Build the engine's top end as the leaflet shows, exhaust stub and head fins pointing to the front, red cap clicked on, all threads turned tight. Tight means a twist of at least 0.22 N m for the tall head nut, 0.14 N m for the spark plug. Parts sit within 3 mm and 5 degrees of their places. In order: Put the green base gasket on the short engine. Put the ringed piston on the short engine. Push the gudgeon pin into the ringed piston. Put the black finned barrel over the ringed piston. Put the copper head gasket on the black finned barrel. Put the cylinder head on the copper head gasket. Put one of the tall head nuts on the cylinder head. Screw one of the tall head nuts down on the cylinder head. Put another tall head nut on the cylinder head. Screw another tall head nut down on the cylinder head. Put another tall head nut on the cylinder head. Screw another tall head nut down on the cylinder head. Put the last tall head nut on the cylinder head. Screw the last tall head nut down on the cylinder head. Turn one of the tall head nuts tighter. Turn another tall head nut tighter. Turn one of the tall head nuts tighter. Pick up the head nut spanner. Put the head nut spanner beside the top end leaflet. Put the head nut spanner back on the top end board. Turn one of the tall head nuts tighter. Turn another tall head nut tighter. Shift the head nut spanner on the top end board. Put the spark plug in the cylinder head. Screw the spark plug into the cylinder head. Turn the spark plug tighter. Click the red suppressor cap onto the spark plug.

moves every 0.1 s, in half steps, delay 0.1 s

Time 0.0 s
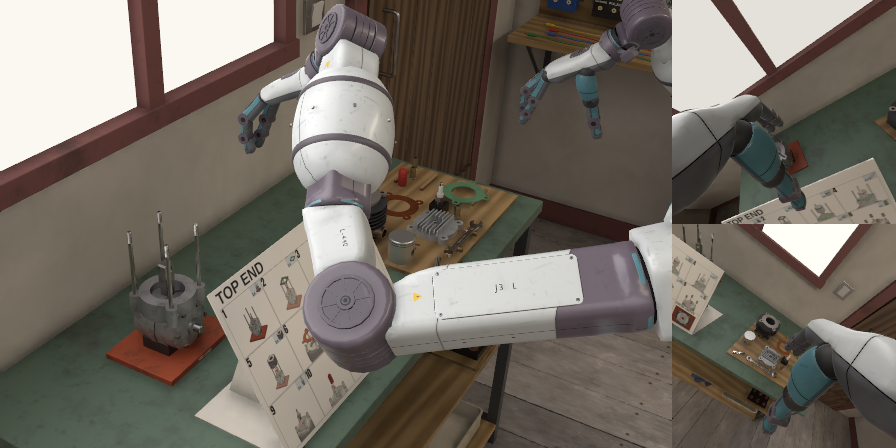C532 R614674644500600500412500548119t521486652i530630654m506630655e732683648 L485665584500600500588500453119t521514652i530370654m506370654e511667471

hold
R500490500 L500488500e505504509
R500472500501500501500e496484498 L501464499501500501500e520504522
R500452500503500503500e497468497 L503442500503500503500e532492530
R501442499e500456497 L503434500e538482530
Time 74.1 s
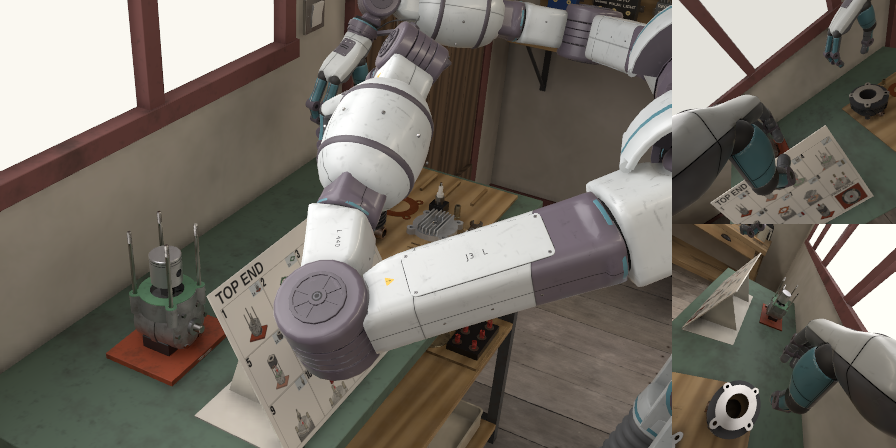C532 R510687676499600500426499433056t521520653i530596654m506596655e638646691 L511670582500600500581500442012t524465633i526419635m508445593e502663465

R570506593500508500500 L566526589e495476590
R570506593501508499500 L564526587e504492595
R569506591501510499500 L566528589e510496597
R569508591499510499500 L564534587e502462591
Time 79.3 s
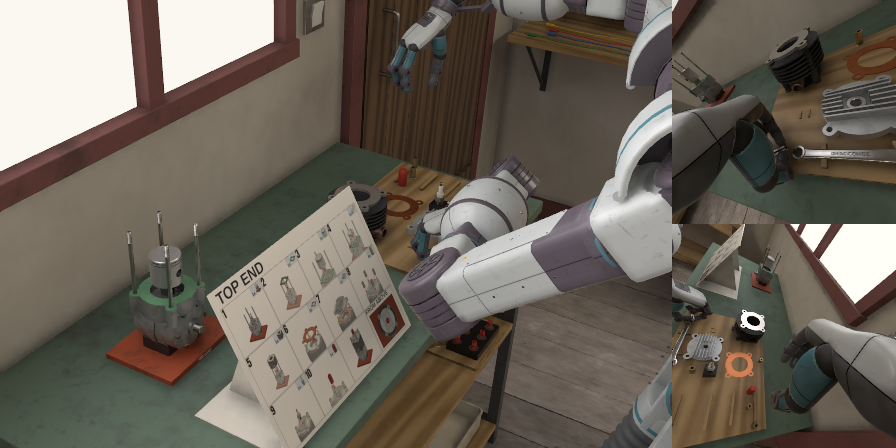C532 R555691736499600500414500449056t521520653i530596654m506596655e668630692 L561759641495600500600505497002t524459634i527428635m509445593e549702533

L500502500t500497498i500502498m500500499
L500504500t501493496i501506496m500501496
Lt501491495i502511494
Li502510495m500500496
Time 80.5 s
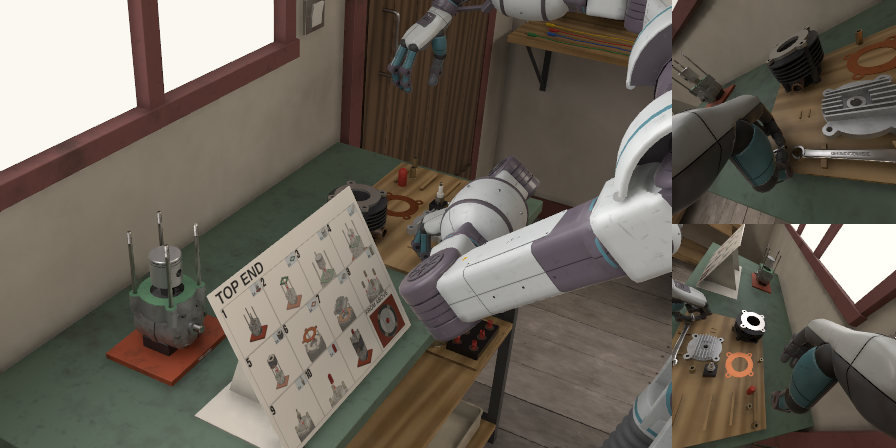C532 R555691736499600500414500449056t521520653i530596654m506596655e668630692 L561759641495600500600505497000t524456633i527429635m509446583e549702533

Lm500499498
hold
hold
L500472500
L497442500
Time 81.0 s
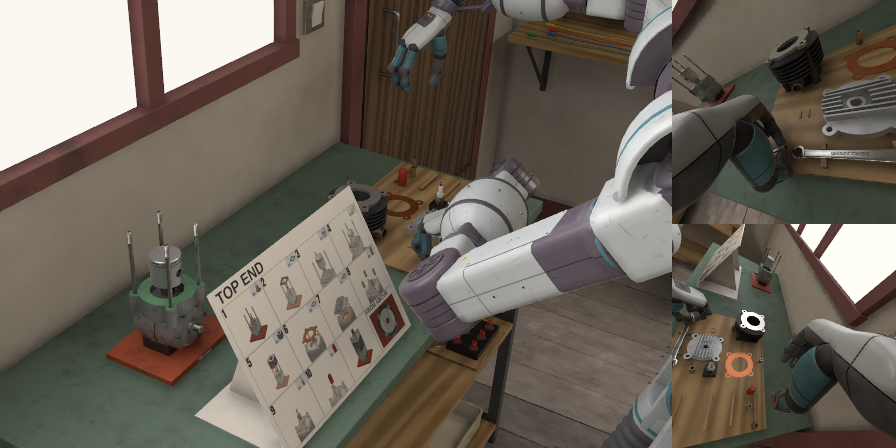C532 R555691736499600500414500449056t521520653i530596654m506596655e668630692 L561759641495600500600505497000t524456633i527429635m509445579e549702533

L488412495500508500500e463468499
L482402487499518499500e444458487
L474394482499526499500e434452478
L468394479497530497500e430452470
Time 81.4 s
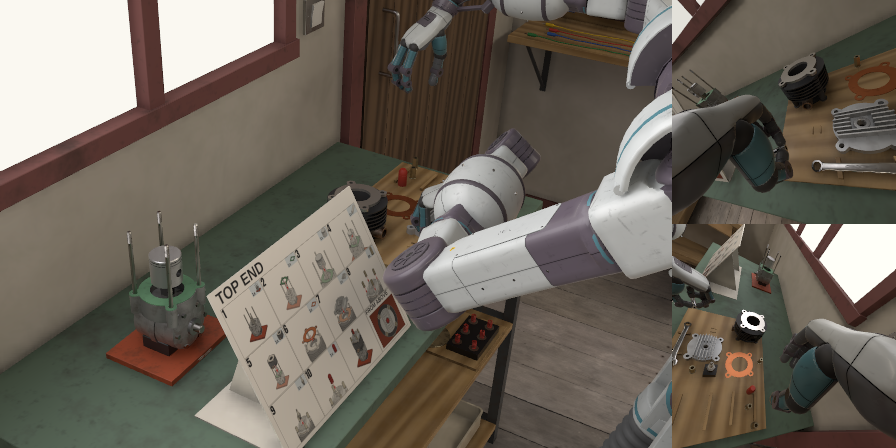C532 R555691736499600500414499449056t521520653i530596654m506596655e668630692 L559740640495600501599505488000t524456633i527429635m509445579e542696532

L465394476497532497500e427442467
L465396476498532496500e422430467
L466394478498532496500e427428467
L465396476497532497500e439436464
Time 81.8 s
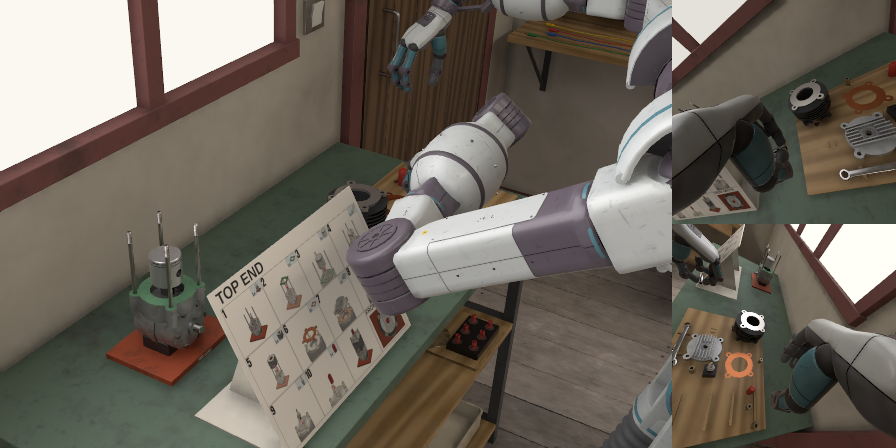C532 R555691736499600500414499449056t521520653i530596654m506596655e668630692 L552718635497600501594503466000t524456633i527429636m509445579e527684526

L465394476500532497500e444440461
L462398474500532497500e447440455
L454406467500534500500
L443412459501536501500
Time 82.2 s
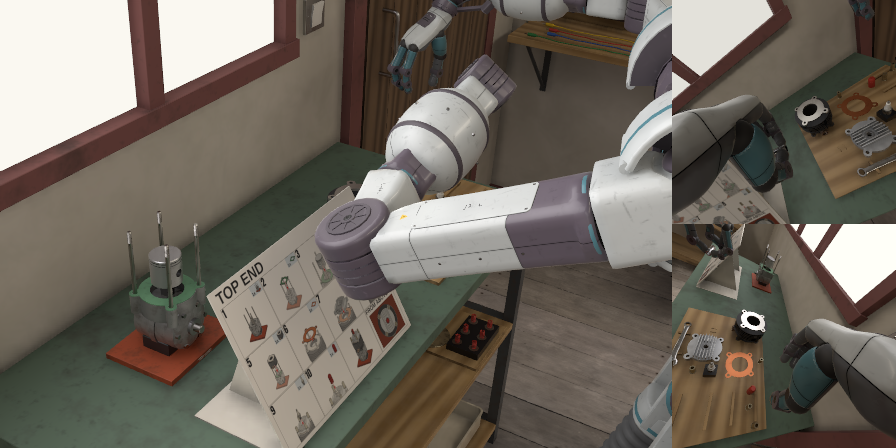C532 R555691736499600500414500449056t521520653i530596654m506596655e668630692 L545699630498600501585502448000t524456633i527429636m509445579e515671517

L432434447504536504500
L424452438507536507500e454468378
L418468432510536509500e461476360
L415478430512534511500e472484351
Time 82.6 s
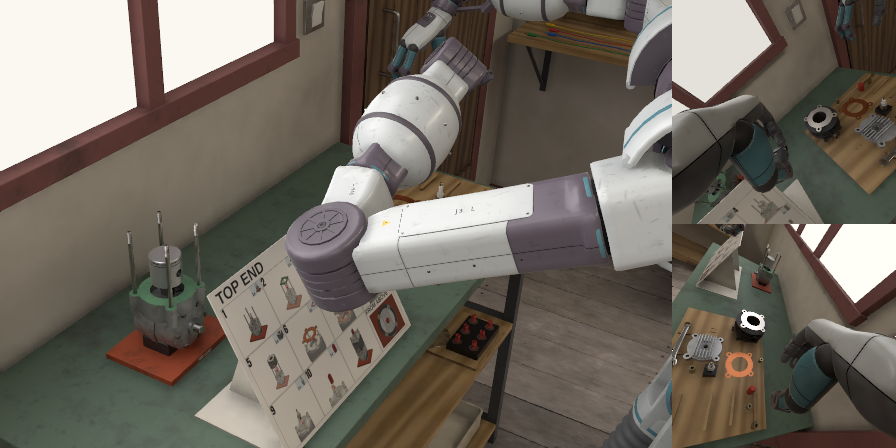C532 R555691736499600500414499449056t521520653i530596654m506596655e668630692 L530683618493600505566508425000t524456633i527429636m509445579e504662498

L412488427512534511500e485490346
L411488428513534512500e495488347
L411488428513534512500e505486351
L412490427513534512500e513482356
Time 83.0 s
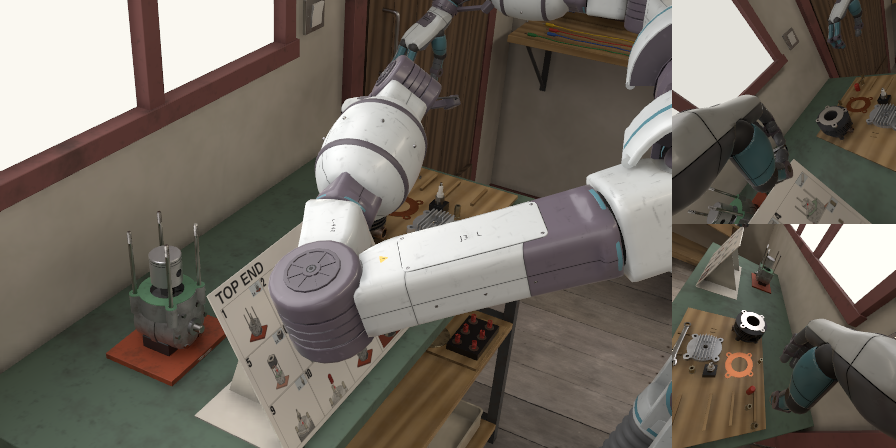C532 R555691736499600500414499449056t521520653i530596654m506596655e668630692 L512680604486598516544520413000t524456633i527429636m509445579e501659467

L410488427512534511500e520476364
L410488427512534511500e523470376
L411490428513534509500t501491496i502512493m500499499e524466387
L411494428513534509500e526464399
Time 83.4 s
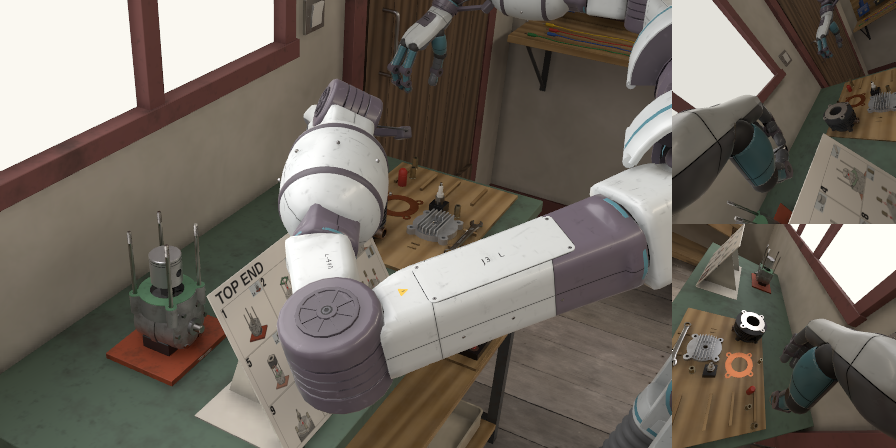C532 R555690736499600500414499449056t521520653i530596654m506596655e668630692 L494677589483595527519530407000t524456633i527429636m509445579e504654440

L413494433512532511500e524468419
L417496437512530511500
L423508445510530507500
L426514450509530505500e520550486
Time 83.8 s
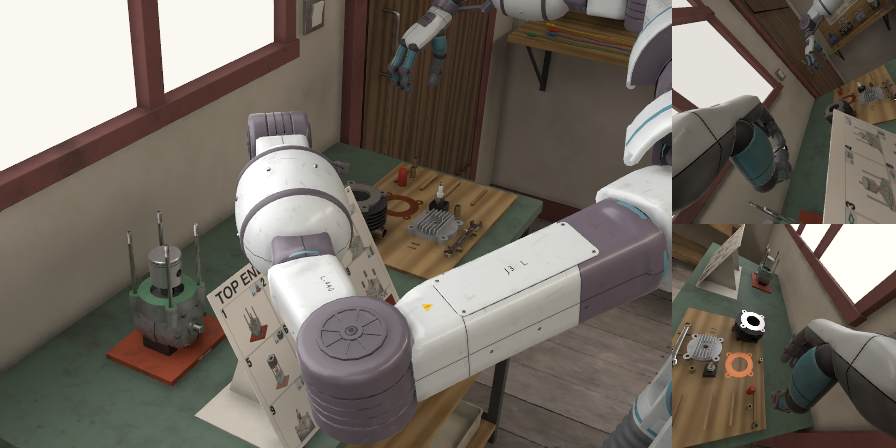C532 R555691736499600500414500449056t521520653i530596654m506596655e668630692 L477676575483591539495538408000t524457633i527429636m509444578e509647422

L428526454507532504500e519578509
L431546457504536501500e511576526
L430558461501538501500
L433570467501538501500
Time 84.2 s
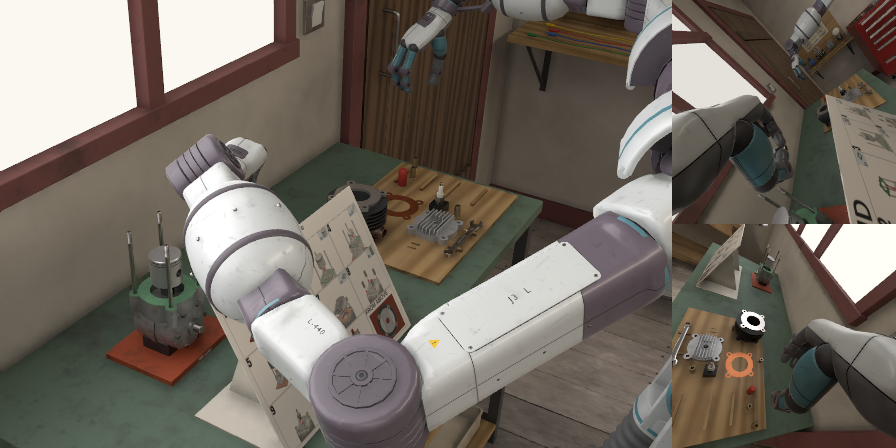C532 R555691736499600500414500449056t521520653i530596654m506596655e668630692 L463682566491588546472542414000t524457633i527429636m509444578e513659422

L442576475500536503500
L455578481500528503500
L470574489500520506500e495522541
L483570492502512507500e501520525
